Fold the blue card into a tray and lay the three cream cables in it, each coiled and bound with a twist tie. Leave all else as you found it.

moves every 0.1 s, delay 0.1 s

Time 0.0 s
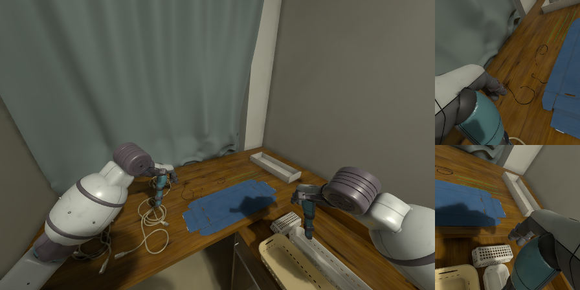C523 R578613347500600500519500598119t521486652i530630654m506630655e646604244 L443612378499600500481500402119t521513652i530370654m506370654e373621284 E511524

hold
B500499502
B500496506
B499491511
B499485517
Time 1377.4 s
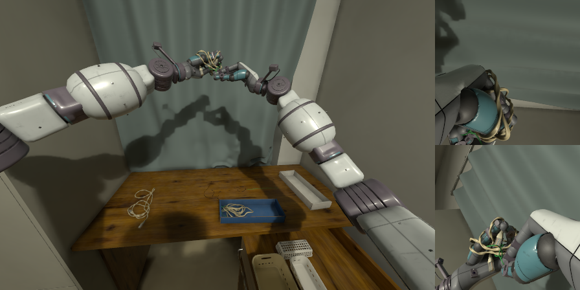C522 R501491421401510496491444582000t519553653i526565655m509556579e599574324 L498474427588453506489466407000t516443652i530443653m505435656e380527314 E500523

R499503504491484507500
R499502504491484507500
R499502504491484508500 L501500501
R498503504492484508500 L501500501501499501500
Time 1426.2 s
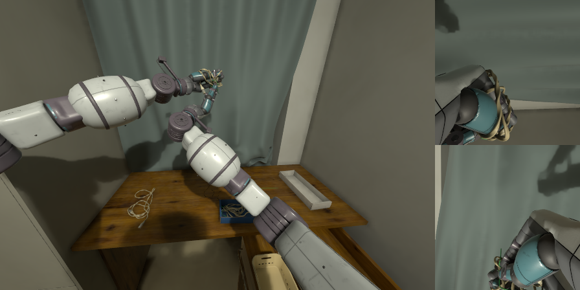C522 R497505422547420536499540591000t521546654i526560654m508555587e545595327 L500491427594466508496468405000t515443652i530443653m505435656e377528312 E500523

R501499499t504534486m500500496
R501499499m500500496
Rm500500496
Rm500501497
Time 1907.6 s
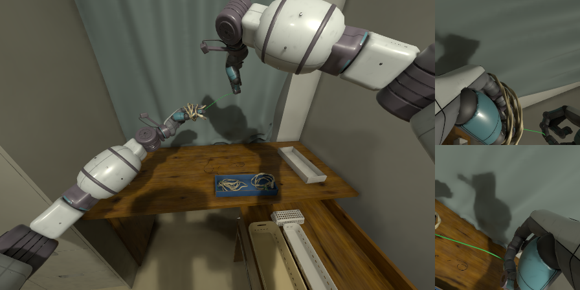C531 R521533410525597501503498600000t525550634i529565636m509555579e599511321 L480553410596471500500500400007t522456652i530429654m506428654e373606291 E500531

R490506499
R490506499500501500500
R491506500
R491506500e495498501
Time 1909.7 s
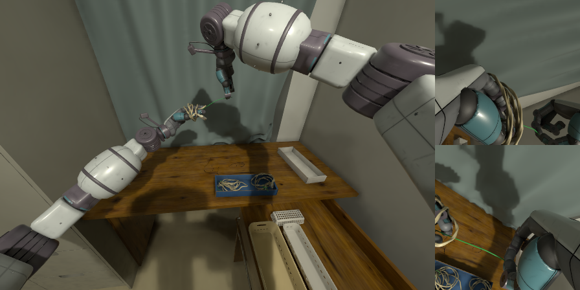C531 R513538409523595479517518597000t525550634i529565636m509555579e585511327 L480553410596471500500500400007t522456652i530429654m506428654e373606291 E500531

R499500500492505500500
hold
hold
hold
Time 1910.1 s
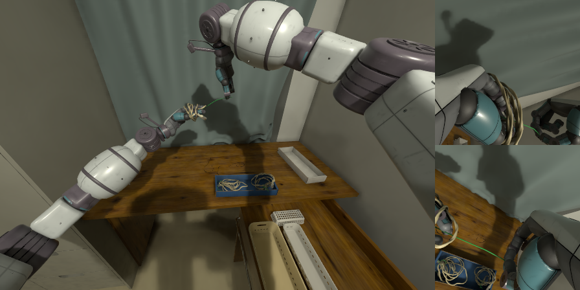C531 R513538408522593469522526594000t525550634i529565636m509555579e579509328 L480553410596471500500500400007t522456652i530429654m506428654e374606291 E500531

hold
hold
R500500499
hold
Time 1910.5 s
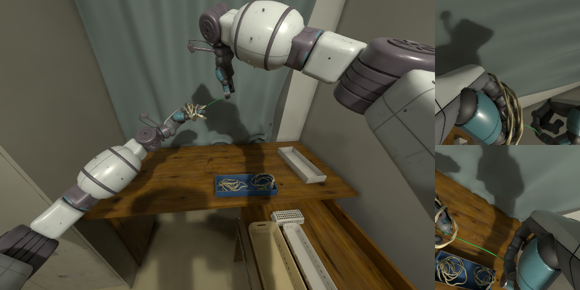C531 R513538408522593469522526594000t525550634i529565636m509555579e579509328 L480553410596471500500500400007t522456652i530429654m506428654e373606292 E500531

R501500500
hold
hold
hold
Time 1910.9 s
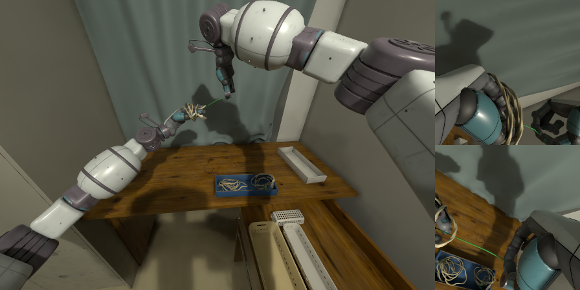C531 R513538408522593469522526594000t525550634i529565636m509555579e579509328 L480553410596471500500500400007t522456652i530429654m506428654e373606291 E500531

hold
hold
hold
hold
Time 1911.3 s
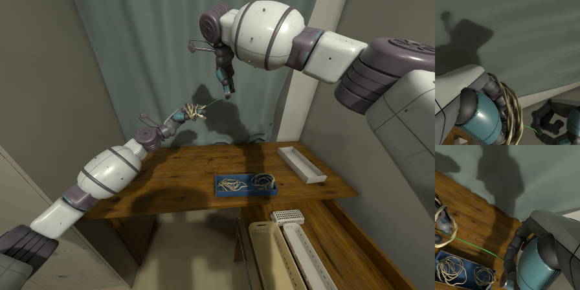C531 R513538408522593469522526594000t525550634i529565636m509555579e579509328 L480553410596471500500500400007t522456652i530429654m506428654e373606291 E500531

hold
hold
hold
hold
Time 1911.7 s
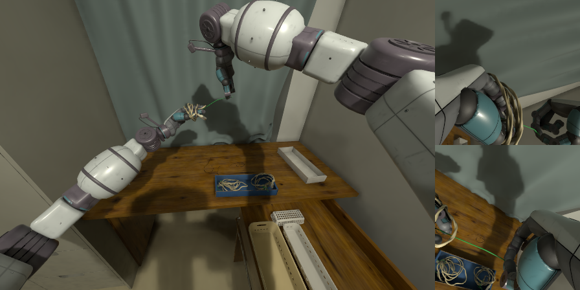C531 R513538408522593469522526594000t525550634i529565636m509555579e579509328 L480553410596471500500500400007t522456652i530429654m506428654e373606291 E500531

hold
hold
hold
hold
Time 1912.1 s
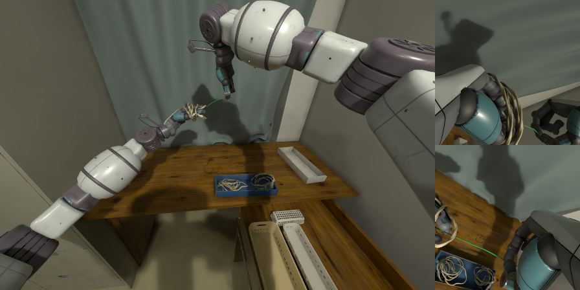C531 R513538408522593469522526594000t525550634i529565636m509555579e579509328 L480553410596471500500500400007t522456652i530429654m506428654e373606291 E500531

hold
hold
hold
hold
R500500500503498500500
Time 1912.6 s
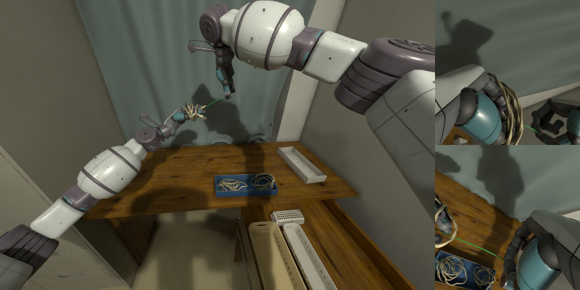C531 R513538408522593469522526594000t525550634i529565636m509555579e579509328 L480553410596471500500500400007t522456652i530429654m506428654e373606291 E500531

R500500500506496500500e512498496
R501500500508495500500
R501499499508495500500
R501501499508495500500
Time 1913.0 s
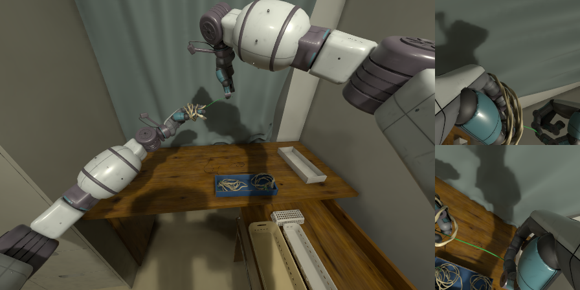C531 R513538409524595479517517597000t525550634i529565636m509555579e583509326 L480553410596471500500500400007t522456652i530429654m506428654e373606291 E500531

R500501500508495500500
R500501501508495500500
R500500500508495501500
R500500500508495501500
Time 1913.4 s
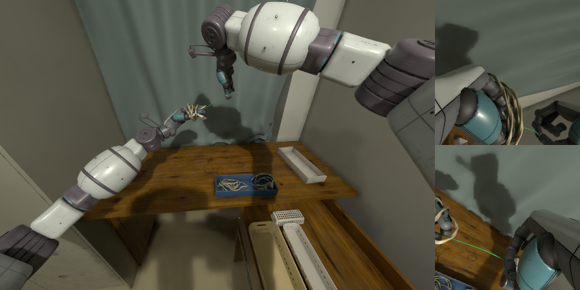C531 R513538409525596492509506599000t525550634i529565636m509555579e589510325 L480553410596471500500500400007t522456652i530429654m506428654e373606291 E500531

R501500500507495500500
R500501500505497500500
R500501500
hold
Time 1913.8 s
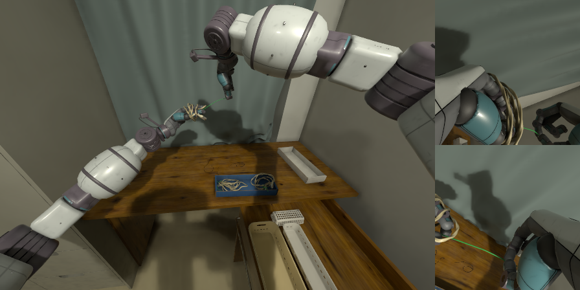C531 R513538410525597502504497600000t525550634i529565636m509555579e594511324 L480553410596471500500500400007t522456652i530429654m506428654e373606292 E500531

hold
hold
hold
R496498499500500497500e493492500
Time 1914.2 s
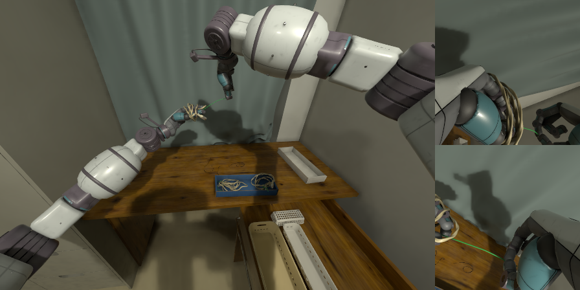C531 R513539410525597502504497600000t525550634i529565636m509555579e595511323 L480553410596471500500500400007t522456652i530429654m506428654e373606291 E500531

R493496500500500494500
R490495500500500493500
R490497500500500494500
R491499500500500495500
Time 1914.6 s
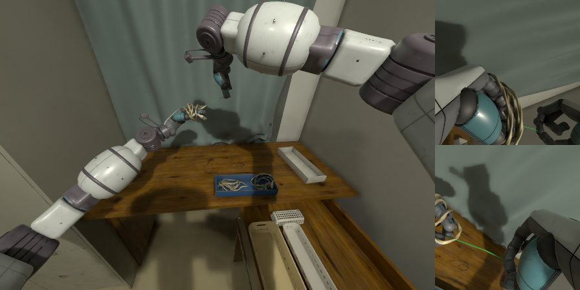C531 R511537410532595502504497600000t525550634i529565636m509555579e590508324 L480553411596471500500500400007t522456652i530429654m506428654e374607292 E500531

R493501501500500496500
R493504500
R493505500500499499500
R492505500
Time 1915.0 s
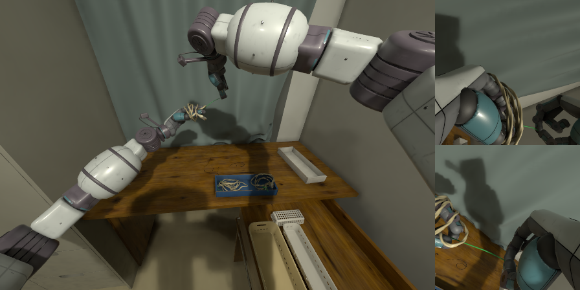C531 R508538410536593501504497600000t525550634i529565636m509555579e585507325 L480553410596471500500500400007t522456652i530429654m506428654e373607291 E500531

R492505500
R492506500
R493506500
R493506500
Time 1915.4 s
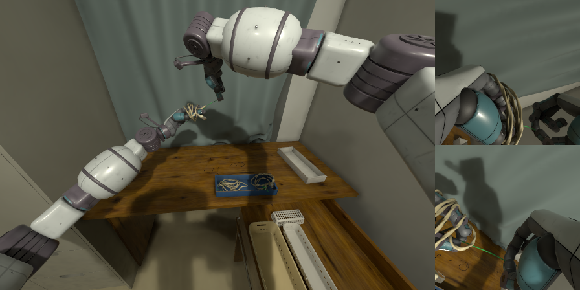C531 R504540410537593502503497600000t525550634i529565636m509555579e583508326 L480553410596471500500500400007t522456652i530429654m506428654e373606292 E500531

R494505500
R496504500
hold
hold
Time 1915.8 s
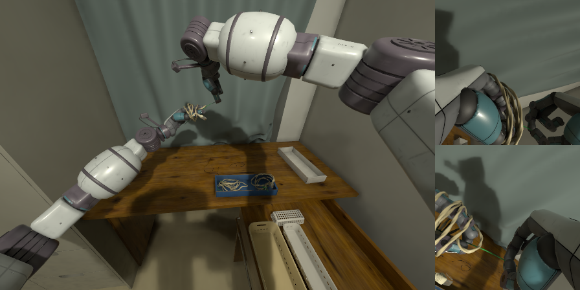C531 R502542410537593502503497600000t525550634i529565636m509555579e581509327 L480553410596471500500500400007t522456652i530429654m506428654e373606291 E500531

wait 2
R497502500
R494505500499499500500
R492507500
R492507501499499500500
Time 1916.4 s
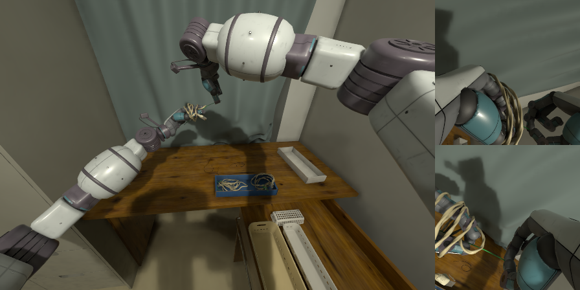C531 R501543410537593501502497600000t525550634i529565636m509555579e580510328 L480553410596471500500500400007t522456652i530429654m506428654e373607292 E500531

R492507501
R493507500499499500500e495500501
R493507500
R494507500500499501500
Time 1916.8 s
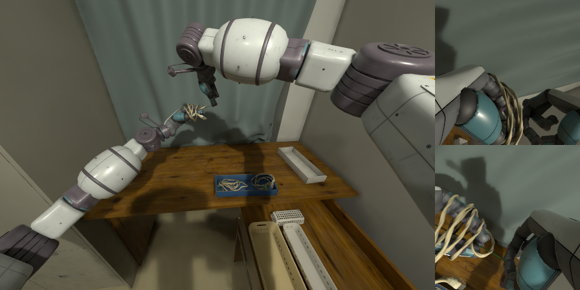C531 R498546410537593501501499600000t525550634i529565636m509555579e578511328 L480553410596471500500500400007t522456652i530429654m506428654e373607291 E500531

R496509500499499504500 L500500500
R499510501499499508500 L500498500
R505511501500500515500 L501494500
R510514501500500522500 L501492500
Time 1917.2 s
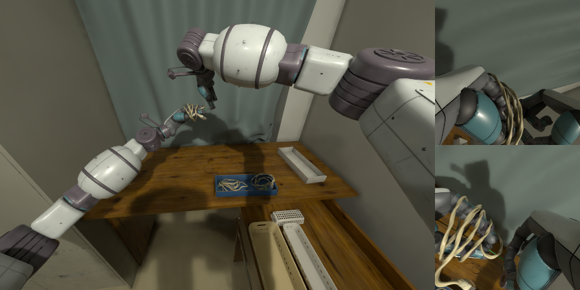C531 R496550410531595500500500600000t525550634i529565636m509555579e579513329 L480553411596471500500500400007t522456652i530429654m506428654e374606292 E500531

R512515501500500526500e546531493 L501490500
R510515501500500527500 L501489500
R505514500500500527500 L500490500
R501514500499500526500 L499491500
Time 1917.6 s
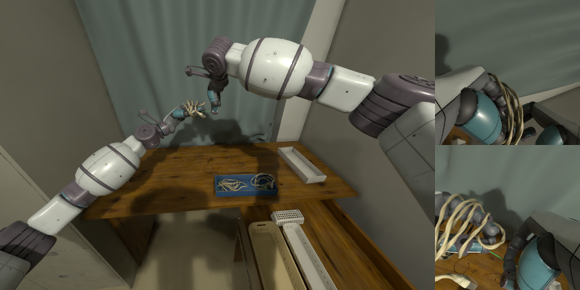C531 R498556411499600501500499600000t525550634i529565636m509555579e596525326 L480549411596471500500500400007t522456652i530429654m506428654e372603293 E500531

R499513501499500526500 L500490500500500501500
R499511502500500525500e529535488 L500490500
R500507501500500517500 L500494500500500501500
hold
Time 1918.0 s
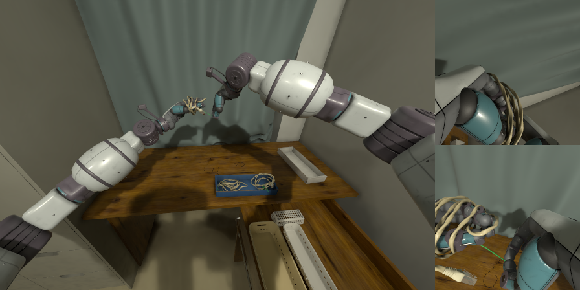C531 R496561411463593501500500600000t525550634i529565636m509555579e610541322 L480545410596472500500500400007t522456652i530429654m506428654e370599294 E500531

hold
hold
hold
hold
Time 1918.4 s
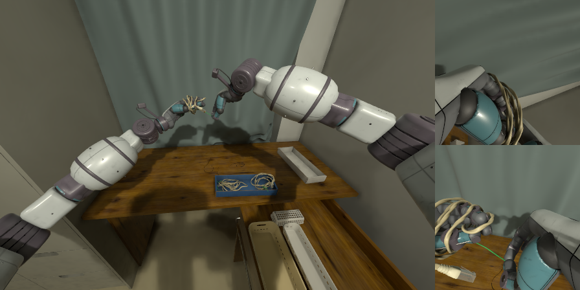C531 R496561411458591500500500600000t525550634i529565636m509555579e612543321 L480545411596472500500500400007t522456652i530429654m506428654e370598294 E500531

R501500500 L502500500
L503500500
hold
hold
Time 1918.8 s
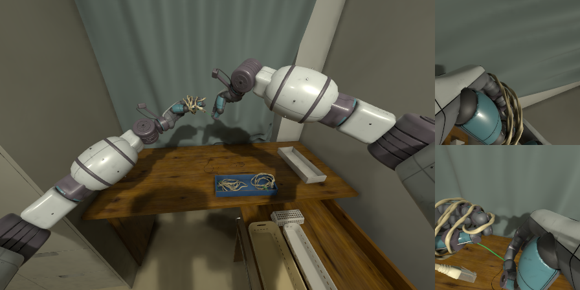C531 R496561411458591500500500600000t525550634i529565636m509555579e611543321 L480545410596473500500500400007t522456652i530429654m506428654e370598294 E500531

L499500500
hold
hold
Lt500501501i500501500m499499500
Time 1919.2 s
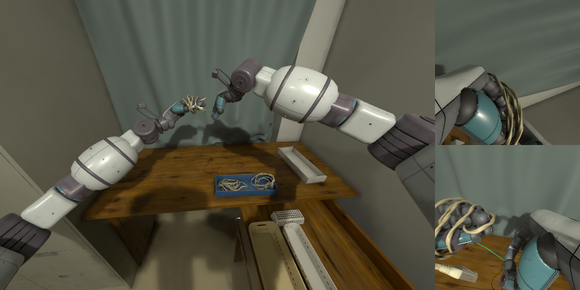C531 R496561411458591500500500600000t525550634i529565636m509555579e611543321 L480545410596472500500500400007t522456652i530429654m506428654e370598294 E500531

Lt500497499i500504499m499501499
Lt501492498i500507498m500502499
Lt501489496i500509497m500503498
Lm500502499
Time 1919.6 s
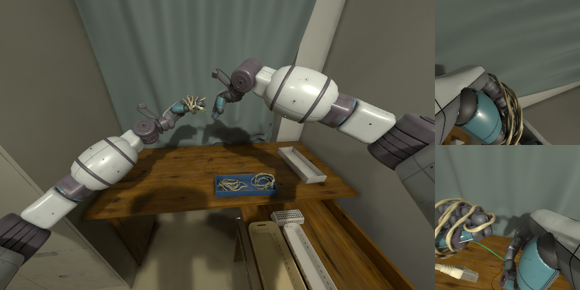C531 R496561411458591500500500600000t525550634i529565636m509555579e611543321 L480545410596472500500500400000t522451651i530433653m506430653e370598294 E500531

hold
Lt501495499
hold
hold
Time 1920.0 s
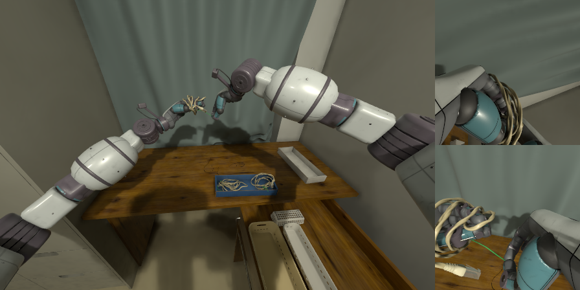C531 R496561411458591500500500600000t525550634i529565636m509555579e611543321 L480545410596472500500500400000t522448650i530434653m506432652e370598294 E500531

Lm500501500
Lt501495498i500505498
hold
hold
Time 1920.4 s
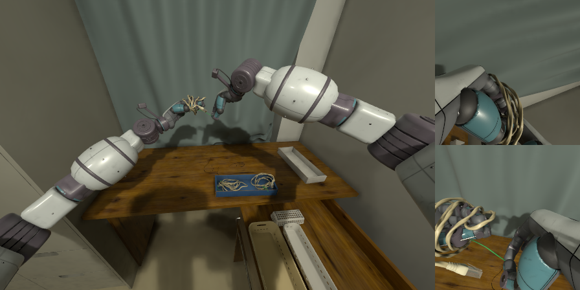C531 R496561411458591500500500600000t525550634i529565636m509555579e611543321 L480545410596472500500500400000t522448651i530434653m506433652e370598294 E500531

hold
hold
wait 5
R497501500500500510500 L499494499500500501500
R494503501500500520500 L499489499e492484503
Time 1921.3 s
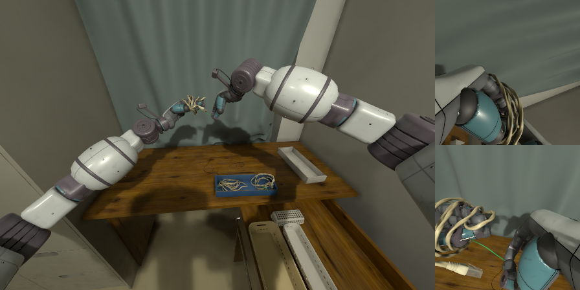C531 R496561411458591500500500600000t525550634i529565636m509555579e611543321 L480545410596472500500500400000t522448650i530434653m506433652e370598294 E500531

R493506501500500525500 L501486500500500501500
R492505501500500526500 L502487500500500501500
R490505500500500526500e511536489 L501487500
R487505499499500526500 L499489500500500501500
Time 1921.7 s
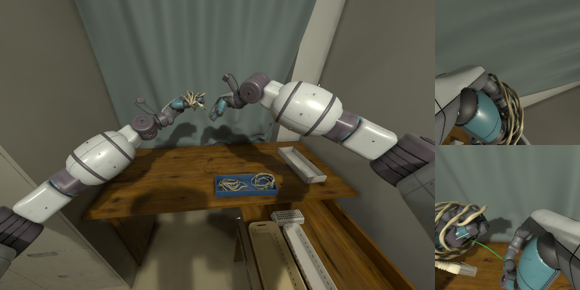C531 R492562412432574501500499600000t525550634i529565636m509555579e617556317 L480540410596474500500500400000t521448650i530434653m506433652e367592295 E500531

R485504499500500526500 L499489500
R484504500500500526500 L500490500500500501500
R483503500500500526500 L501490500
R483501499500500526500e491540493 L500489500500500501500
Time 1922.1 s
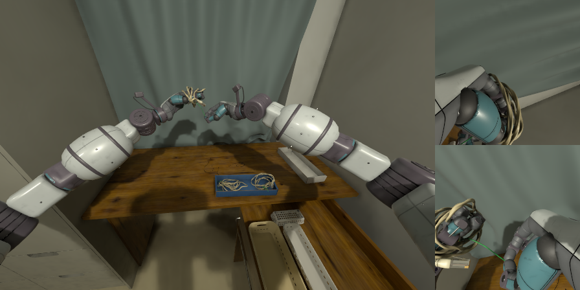C531 R485562411411546500500500600000t525550634i529565636m509555579e618572314 L480535410597475500500500400000t521447650i530434653m506433652e366587297 E500531

R482500499500500526500e487540494 L500490500500500502500
R480497499500500526500e481542495 L500490499
R479497499500500526500e474546496 L500492499500500501500
R479495499500501525500e468548495 L500492500500500501500
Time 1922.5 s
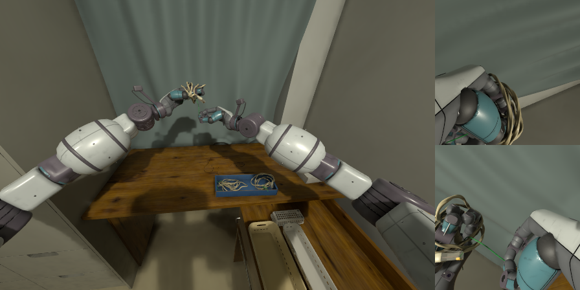C531 R477560411401512500500500600000t525550634i529565636m509555579e613588312 L481531410597476500500500400000t521447650i530434653m506433652e364582297 E500531

R479493500499501525500e463549494 L500492501
R480491500500500526500e457547494 L500491500
R480492500500500526500e454545494 L500494500500500501500
R482492500500501524500e454539494 L499494500
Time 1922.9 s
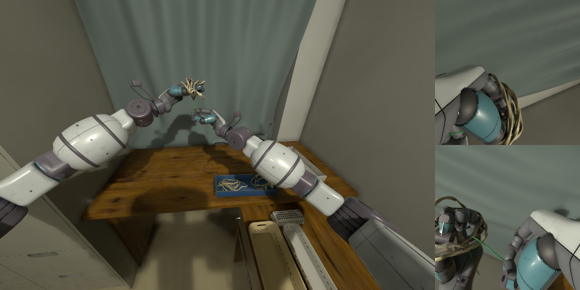C531 R469556411403477500500500600000t525550634i529565636m509555579e599605310 L481528410597477500500500400000t521447650i530434653m506433652e363578298 E500531

R488494500500501515500e468525495 L499496500
R495498500e485512497
R500499500499500502500
R501502500499500501500
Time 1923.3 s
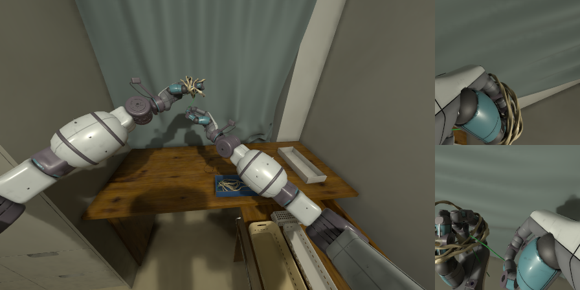C531 R464552411410457500501500600000t525550634i529565636m509555579e588615309 L481526410598478500500500400000t521447650i530434653m506433652e363576298 E500531

R500500500
hold
L499500500
hold
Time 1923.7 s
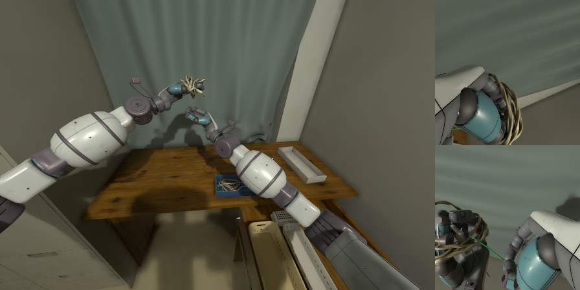C531 R464552411410456501501500600000t525550634i529565636m509555579e586616308 L481526410598478500500500400000t521447650i530434653m506433652e362576298 E500531

hold
hold
R493497501500500508500 L500498500
R485493503500500517500 L499497500
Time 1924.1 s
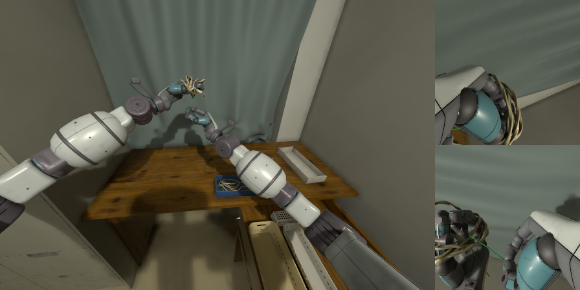C531 R464552411410456501501500600000t525550634i529565636m509555579e586616308 L481526410598478500500500400000t521447650i530434653m506433652e363576298 E500531

R479493504500500521500 L498497500
R479491504500500521500 L498497500
R482490504500500521500 L500498500
R485489504500500521500
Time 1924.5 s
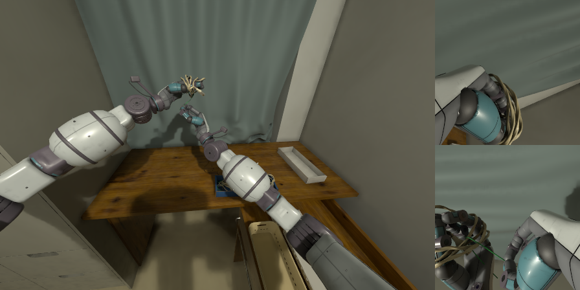C531 R458548412424435500500500600000t525550634i529565636m509555579e571622308 L480525410598478500500500400000t520447650i530434653m506433652e363575298 E500531

R491492502500501514500
hold
R500500500499500501500
hold
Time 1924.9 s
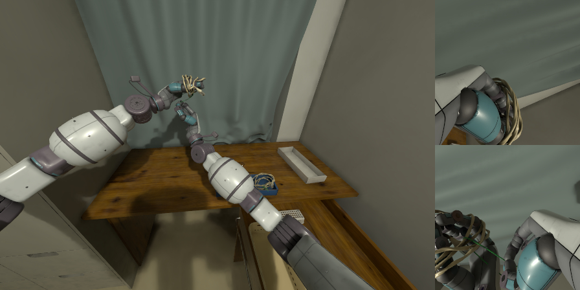C531 R454545413438421500501500600000t525550634i529565636m509555579e558624309 L480525410598478500500500400000t520447650i530434653m506433652e363575298 E500531

hold
hold
L500500500
R499500500
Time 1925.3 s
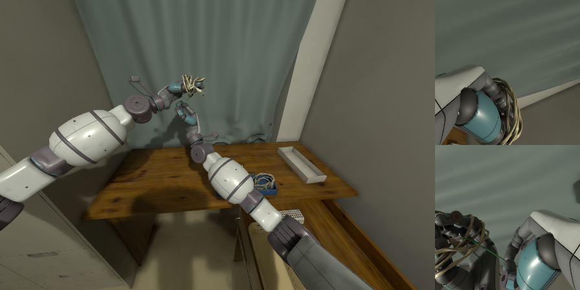C531 R454545413439421500500500600000t525550634i529565636m509555579e558624309 L480525410598478500500500400000t520447650i530434653m506433652e362575298 E500531

hold
hold
hold
Rt500503497i500497497m500500503
Rt500494500i499506499m500498508
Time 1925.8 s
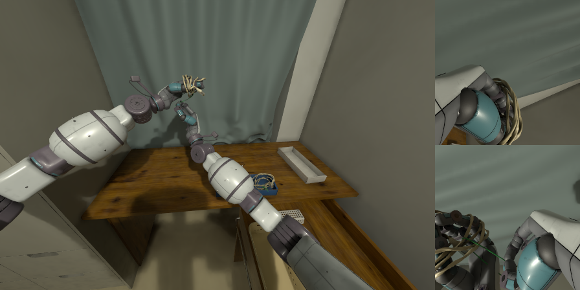C531 R454545413439421500500500600000t525550634i529565636m509555579e558624309 L481525410598478500500500400000t520447650i530434653m506433652e362575298 E500531

Rt500488500i498513500m500499509
Rt500487500i498514500m500500508
Rt499492500i498509501m500501507
Ri499503500
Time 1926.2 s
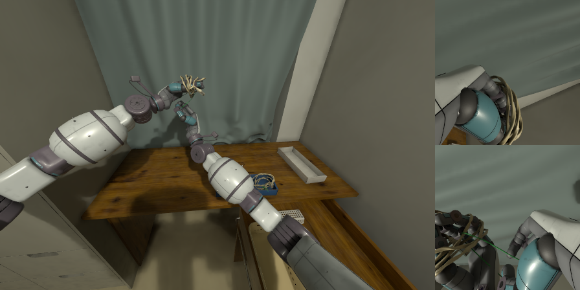C531 R454545413439421500500500600004t525541633i527576635m509554588e558624309 L481525410598478500500500400000t520447650i530434653m506433652e362575298 E500531

hold
hold
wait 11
R497503501
R494506502
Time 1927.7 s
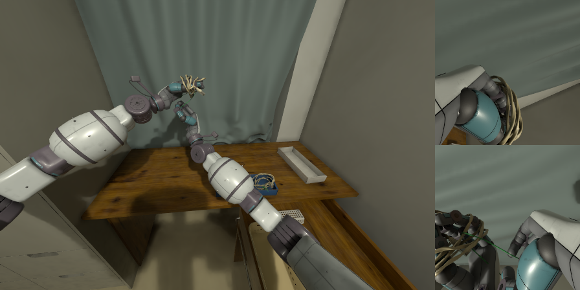C531 R454545413439421500500500600009t524538633i526579635m509555592e558624309 L481525410598478500500500400000t520447650i530434653m506433652e362575298 E500531

R493508502
R493508501 L500500500
R495510499
R498511498
